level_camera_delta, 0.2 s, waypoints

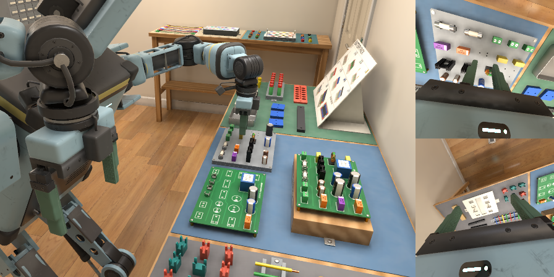R -166 305 385, 0 100 0, 33 0 94, 110. L 128 500 1009, 0 100 0, 22 0 97, 33. Base. Camera 1423, 1 47 88, 100 -2 0

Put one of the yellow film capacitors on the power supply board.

R500500500 L501500536500500500500 B500500500
